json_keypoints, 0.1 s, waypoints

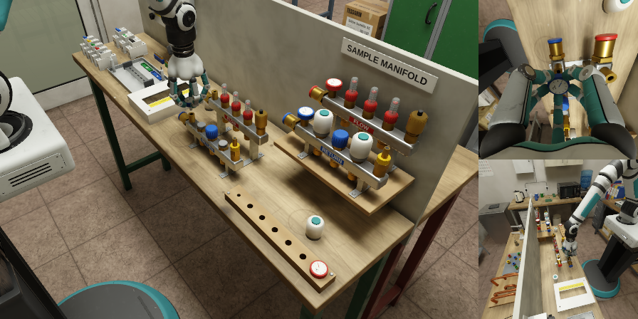R 549 89 153, 0 0 -100, 47 -88 0, 33, tips 0 -23 145, 23 -7 145, 15 20 146, -15 20 146, -23 -7 145. Base. Camera 93 -744 768, 45 59 -68, 78 -62 -2
{"arm": {"points": [549.0, 89.0, 272.7, 536.5, 112.1, 152.6, 561.2, 65.4, 152.7], "thumb": [0.0, -23.4, 145.2], "index": [22.6, -7.1, 145.4], "middle": [14.9, 20.1, 145.7], "ring": [-14.6, 20.0, 145.6], "little": [-22.6, -6.9, 145.1]}, "base": [0.0, 0.0, 0.000]}

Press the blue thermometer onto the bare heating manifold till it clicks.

{"arm": {"points": [548.4, 88.9, 269.7, 539.4, 106.1, 149.7, 557.9, 72.0, 149.7], "thumb": [0.0, -5.4, 135.2], "index": [-4.4, 0.9, 128.4], "middle": [-3.1, -2.9, 128.7], "ring": [4.4, -3.0, 127.6], "little": [3.4, -0.9, 130.1]}, "base": [-0.5, -0.1, 0.000]}
